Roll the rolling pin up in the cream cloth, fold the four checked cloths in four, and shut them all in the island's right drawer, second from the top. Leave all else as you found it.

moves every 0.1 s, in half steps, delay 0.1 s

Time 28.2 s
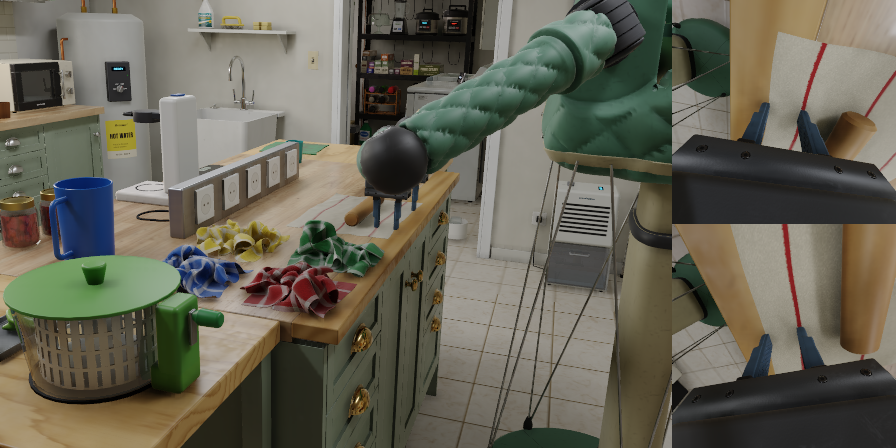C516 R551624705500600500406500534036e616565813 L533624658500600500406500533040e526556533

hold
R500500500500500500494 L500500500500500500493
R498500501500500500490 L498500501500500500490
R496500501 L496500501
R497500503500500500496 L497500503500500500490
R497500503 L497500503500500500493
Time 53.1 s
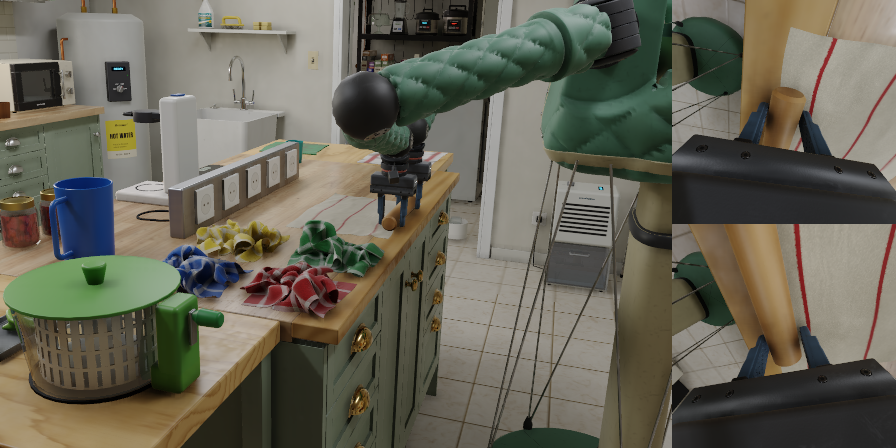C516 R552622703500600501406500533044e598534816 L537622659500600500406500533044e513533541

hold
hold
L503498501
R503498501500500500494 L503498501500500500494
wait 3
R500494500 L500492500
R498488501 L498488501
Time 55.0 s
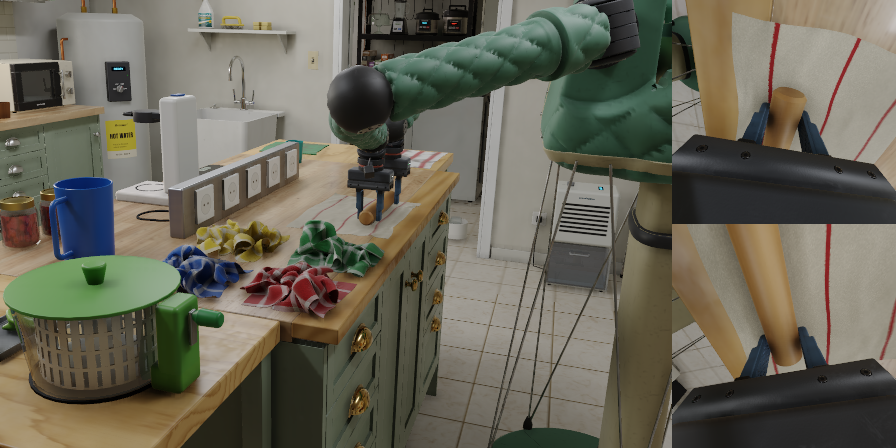C516 R536621709500600500406500534039e595530815 L520621665501600500406501534039e511530545

R481498507 L479496507
R492500503 L489498504
R496502501 L494500502
R496504501 L497504503501496502500
R499506503 L497506503
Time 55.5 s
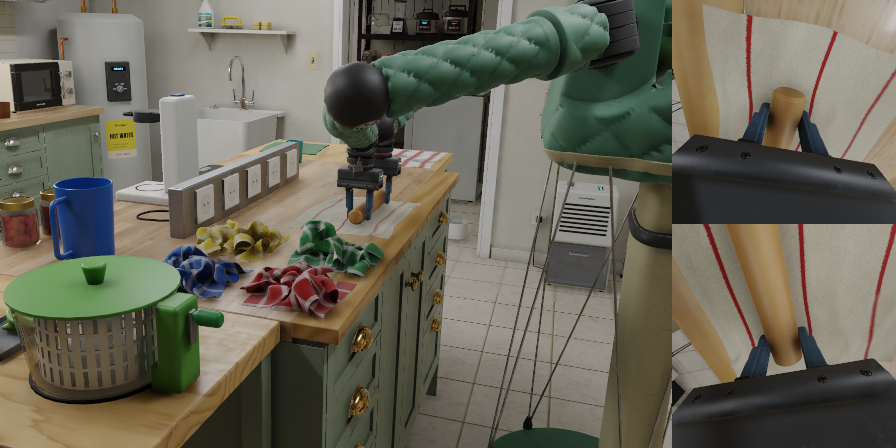C516 R531621711500600500406500534039e594530814 L516621667501600500406500534039e510529546

R501506502 L499506503
hold
hold
hold
R504498499
R504500499499500498510 L500498500500500500510
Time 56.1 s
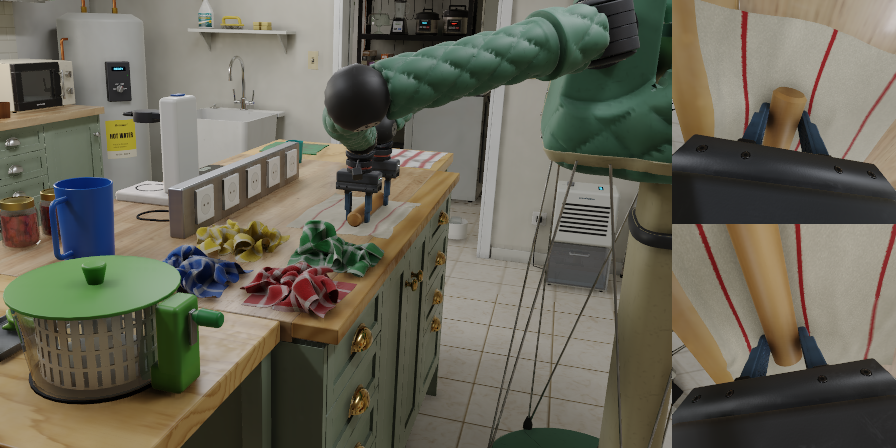C516 R531622711500600500406499533039e594531814 L515623667500600500406500533039e510530546

hold
R504498499500498500505 L503498501500498500505
hold
hold
R503498501 L502496499
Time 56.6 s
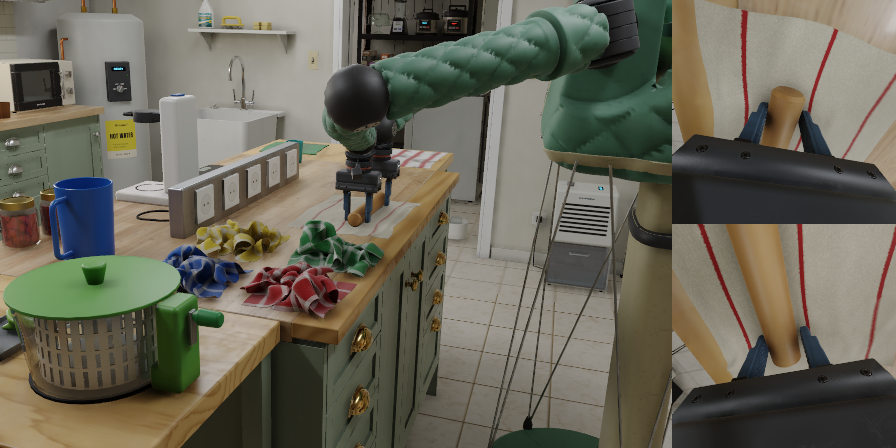C516 R531623711500600500406500533044e594531814 L515623667501600500406500533044e510530547

R503498501500500500510 L502496499501500502510
hold
hold
hold
hold
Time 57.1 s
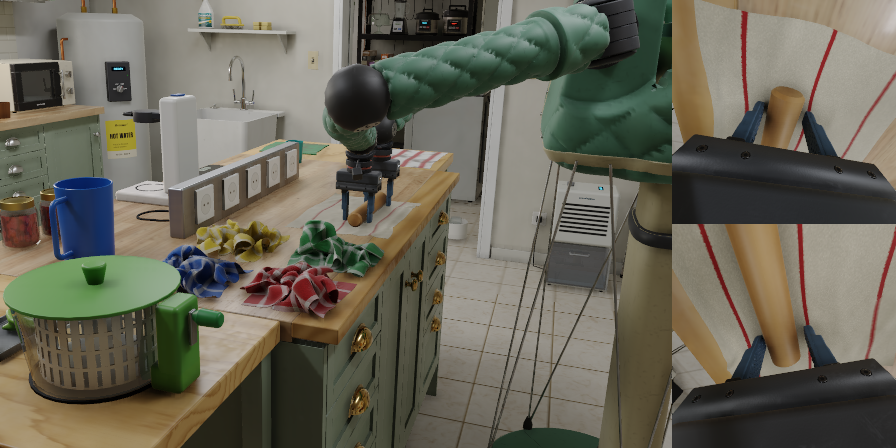C516 R531623711500600500406500533054e594531814 L515622667500600501406500533054e510530546

hold
R502472499 L502474499
R502450499e495474504 L502452499
R502448499e495472504 L503446501
R504460501500500500495e496482501 L506456500500500500495
R516472497e498492501 L518472496
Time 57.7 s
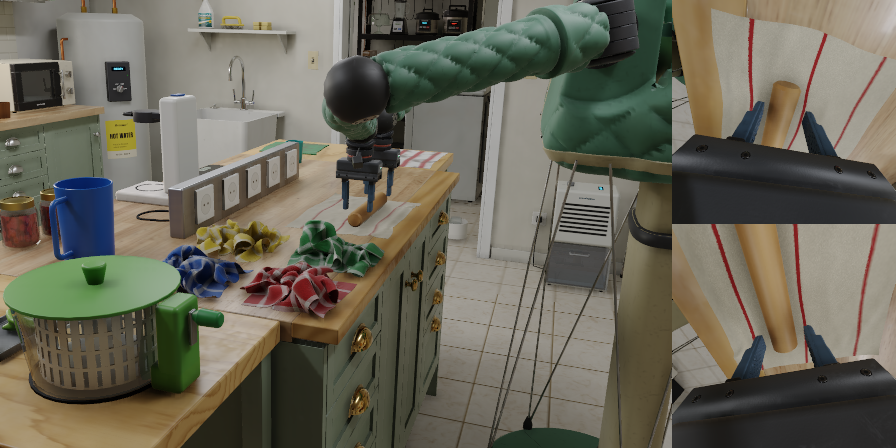C516 R531614711500600500406500533054e594527815 L515614667500600501406499533054e510526545

R529482492500500500491 L530482489497500499491
R542488485 L543488485
R551492482500500500491 L554492483500500500491
R560506479 L560506479
R562522478500500500492 L562520478500500500492e506516494
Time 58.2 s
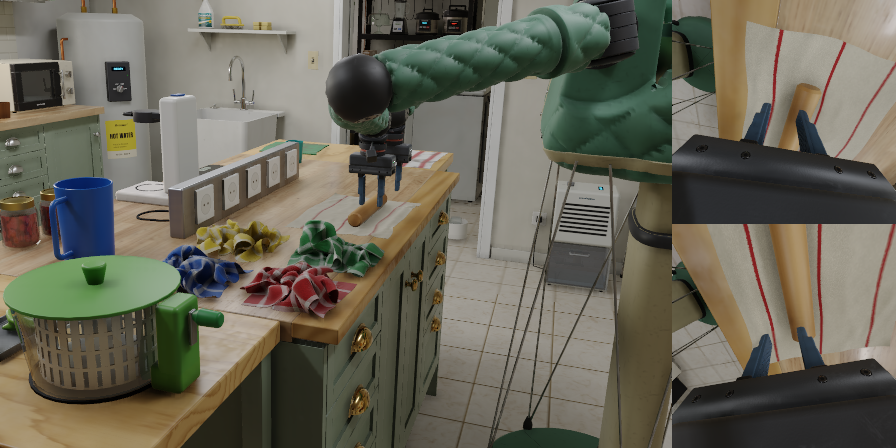C516 R540611708500600500406500533036e595526816 L525611664500600500406500533036e511526542

R555534481 L554532483
R544538487 L540538488
R525536493 L523538494
R510530499e498514494 L509532497
R502524499 L502524499
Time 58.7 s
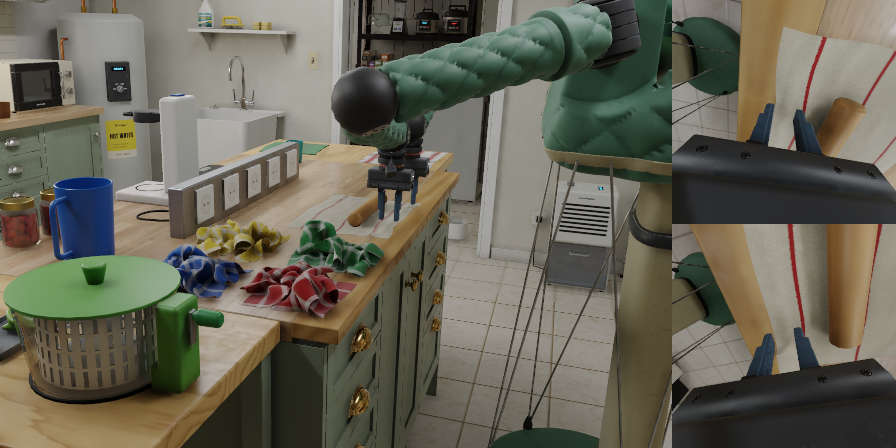C516 R551620704500600500406500533028e597533816 L535620660500600500406500533028e513531541

R502518499 L502518499
R504512499 L504512501
R504506499 L503506501
R503504501 L503504501
R503502501
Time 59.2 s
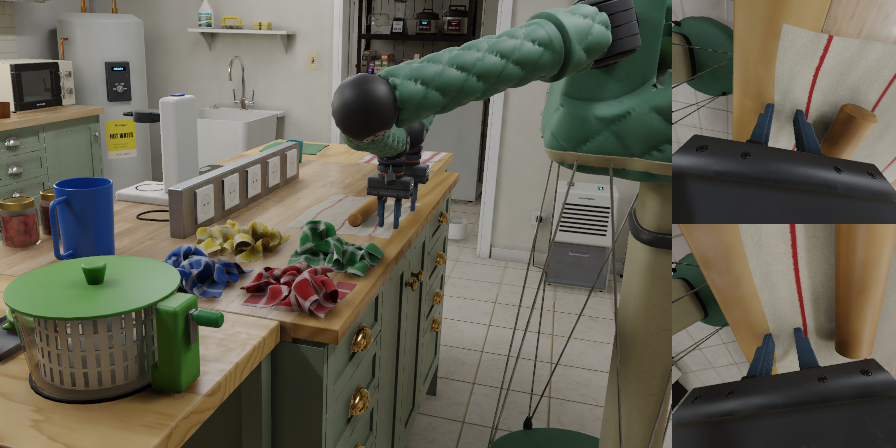C516 R551624704500600500406500533028e597535815 L535624660500600500406500533028e513534541

hold
hold
R501502502500500500494 L500502500500500500493
R499502503500500500490 L498502501500500500490
R497502503 L496502501
R496502501500500500494 L497502503500500500492
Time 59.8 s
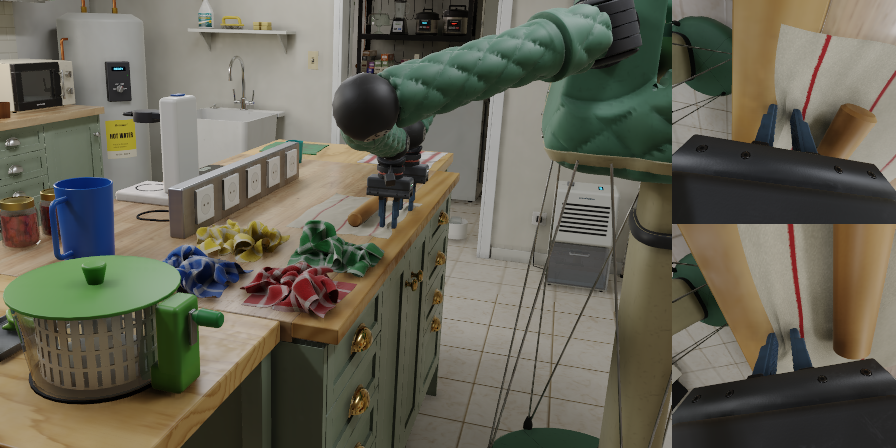C516 R550624704500600500406500533018e597534815 L534624660500600500406500533018e513534541

R496502501 L497502503
R496502501500500500497 L496502501500500500497
R497502503 L496502501
R497502503500502500497 L496502501500500500497
R495502504 L496502501
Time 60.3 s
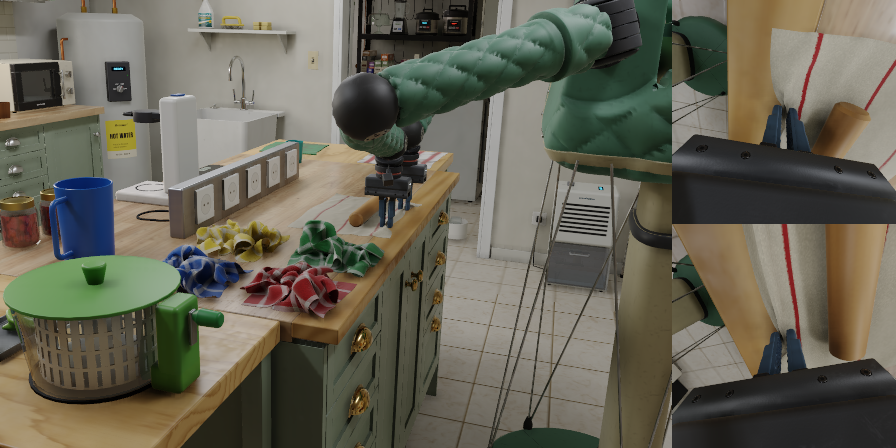C516 R549624704500600500406500533003e597534815 L533624661500600500406500533003e513534542

R497502503501500502495 L496502501500500500495
R496502501 L496502501
R496502501
L501502502
hold
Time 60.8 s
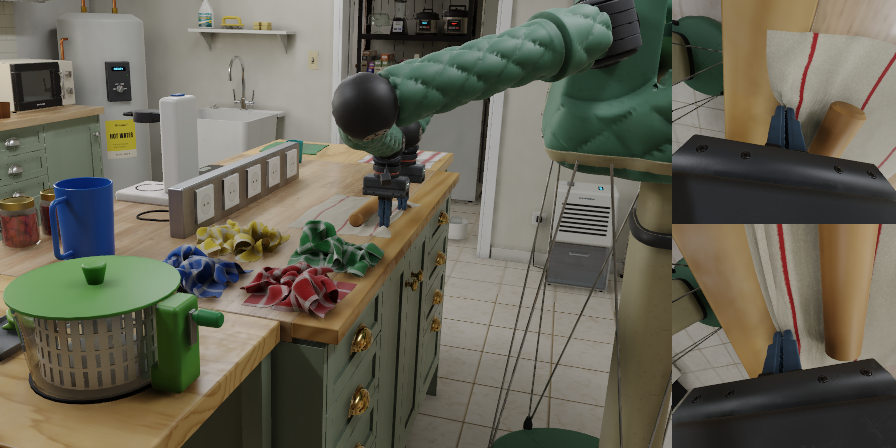C516 R548624705500600500406500533002e597534815 L532624661500600500406500533002e513533542

R501502502 L500502500
hold
L502502499
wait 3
R499494503 L500494500
R497486503 L498486501
R496480501 L497480503
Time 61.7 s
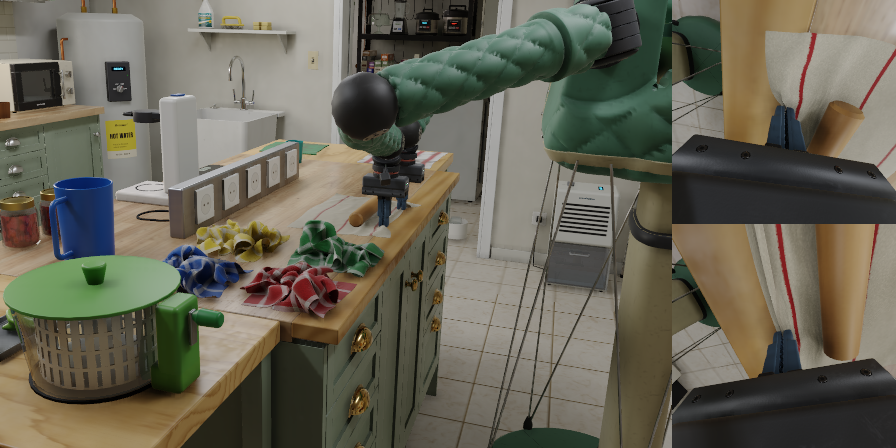C516 R547623705500600500406500533002e597534815 L531623661500600500406500533002e513533542

R496478501499500498500 L497478503
R497476503498500494500 L494476502499500496500e493484509
R495476504497500491500 L494474502497500491500
R492476503496500489500 L492474503496500489500
R491476503496500489500 L491476505496500489500
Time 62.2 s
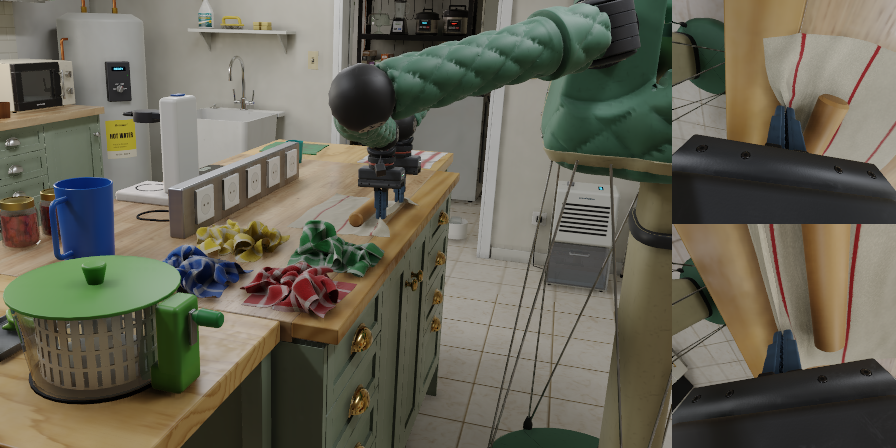C516 R545618706506600498406506533002e596531816 L529618662506600498406506533002e511529542

R491478503496500489500e488484496 L489478504496500489500
R491480505495500487500 L489480504495500487500
R489482504495500485500 L489482504495500485500
R487484505494500483500 L489484506493500481500
R487484507493500481500 L487484507493500481500
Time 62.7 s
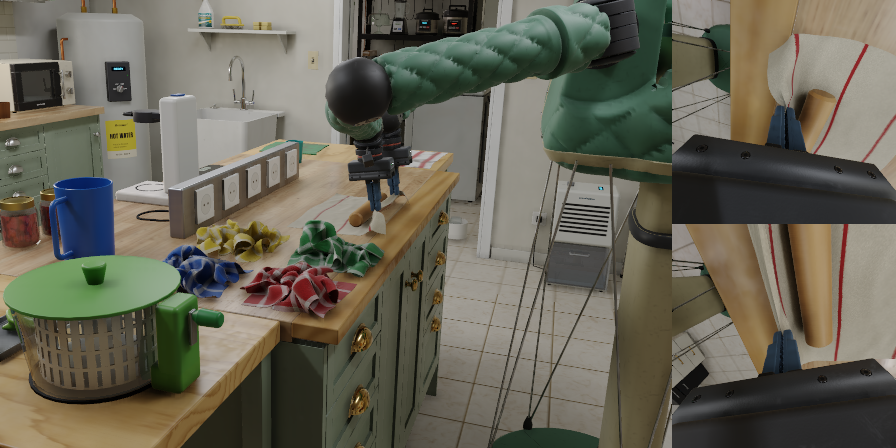C516 R542614707516598494407517533001e595528816 L526614663517598495407518533002e510527544

R486486507493500479500 L485486505493500481500
R484486508493500481500 L485488505492500482500
R486490507493500481500 L486490507492500482500
R486490507493500481500 L484490508493500481500
R485492505493500481500 L485492505493500481500
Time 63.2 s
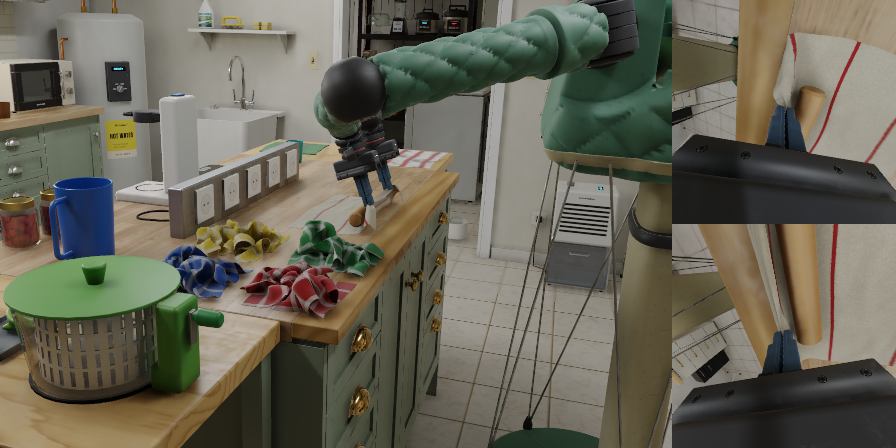C516 R537611709535593488412537531002e592528813 L521611665535593488412537531002e508527549

R485494505493500479500 L485494505492500477500e489506536
R487498505491500475500 L487498507491500475500
R487502507491500475500 L487500505491500475500
R487502507491500475500 L487502505491500475500
R487502505491500475500e472520469 L487502507491500475500
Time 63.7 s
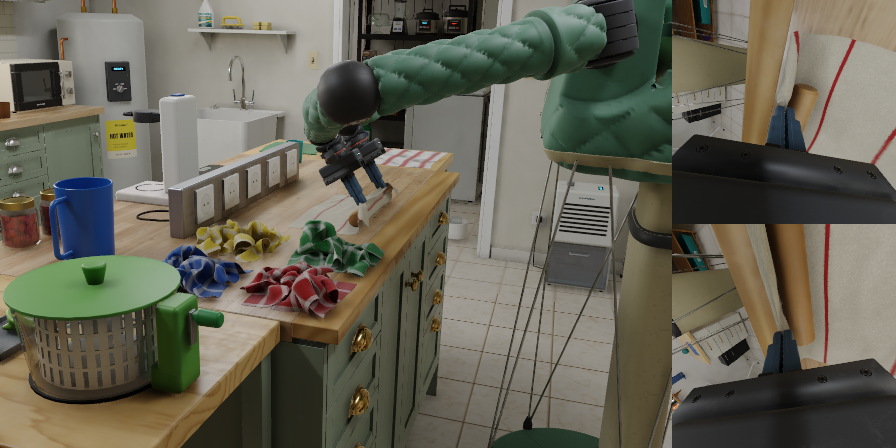C516 R533611710552583482421555527002e589531810 L517611666553583482421556527002e507529555

R487502505491500475500e472520468 L487502505491502475500
R487502505492500477500e474522469 L487502505492502477500
R487502507493500479500 L487502505491500480500
R487502507493500481500 L487502507492500482500
R485504505495500480500 L486502507493500481500
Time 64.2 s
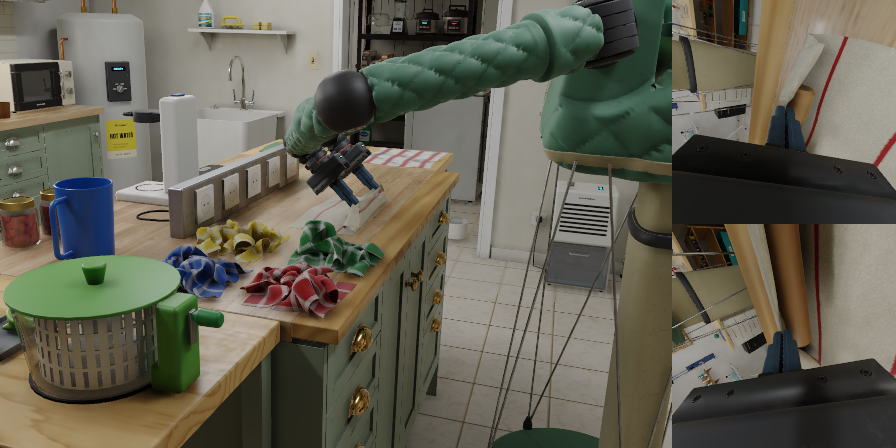C516 R529612712569567475436574522002e584536803 L513612668570567475436574522002e505534565

R485504505495500480500 L485502505493500481500
R487504507494500483500 L487502505494500483500
R494502502496500489500 L492502503496500489500
R501498502
hold
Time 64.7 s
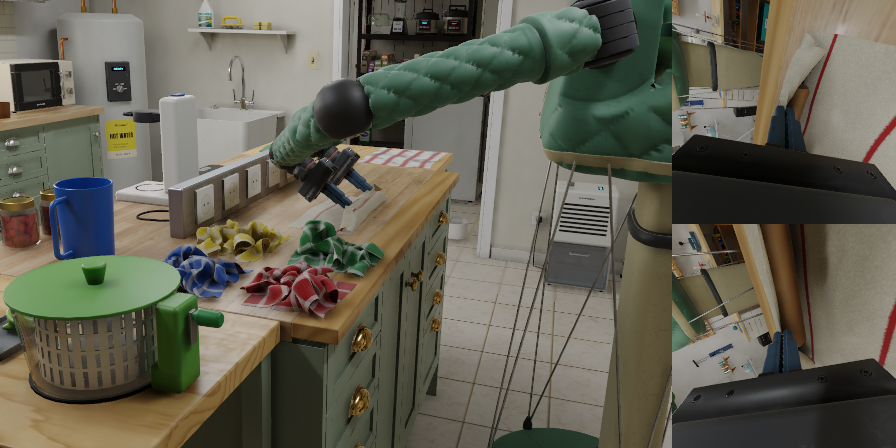C516 R525613713577557473446582519002e581540799 L509613669578557473446582519002e505538570

hold
hold
hold
hold
hold
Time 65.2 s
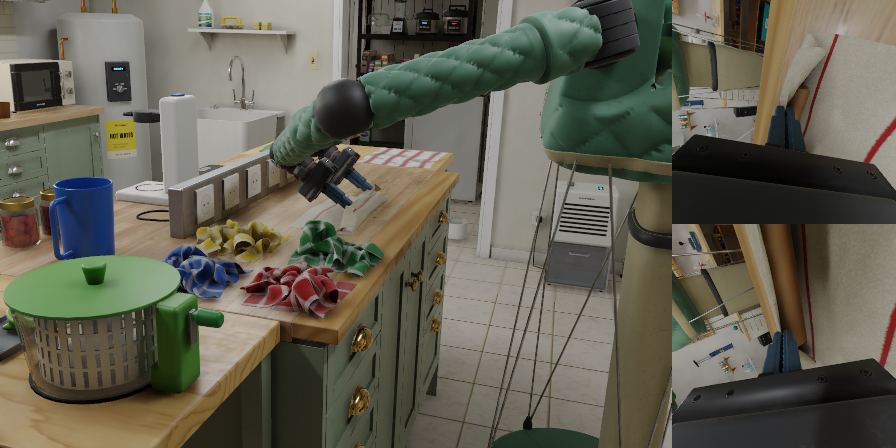C516 R526613713577558473446582520002e581540799 L509613669577557473446582519002e505538570

R502498499
hold
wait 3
R504496501498500501510 L504494501500500500510
R506492500498500501509 L504492501500500500509
L504492499
